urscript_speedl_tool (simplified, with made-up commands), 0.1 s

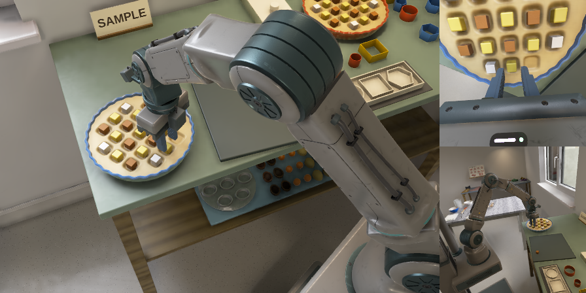R -109 767 569, -1 100 0, 55 0 83, 27. Camera 829, 0 81 58, 100 -1 0

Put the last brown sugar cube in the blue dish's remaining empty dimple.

speedl(in_tool([-0.127, 0.141, -0.066, 0.00, 0.01, -0.25]), a=5)
rq_move(192)
